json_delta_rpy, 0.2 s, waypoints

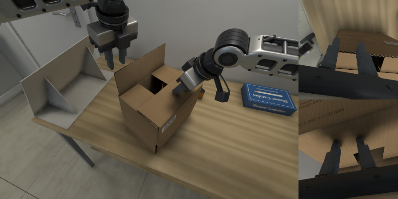R 471 -104 220, 34 31 -89, -67 74 0, 30. L 486 98 312, 15 13 -98, 67 -74 1, 30. Base. Head 0 49. Camera 117 1 562, 66 0 -75, 0 -100 0

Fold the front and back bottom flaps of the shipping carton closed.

{"right": {"position": {"x": -0.5, "y": -2.2, "z": -4.8}, "rotation": {"roll": -0.5, "pitch": 0.9, "yaw": -0.1}}, "left": {"position": {"x": -37.4, "y": -28.6, "z": -34.2}, "rotation": {"roll": 0.4, "pitch": -0.3, "yaw": -0.1}}, "base": {"forward": -0.2, "left": 0.0, "turn_left": 0.0}, "head": {"pan": -0.3, "tilt": -0.6}}
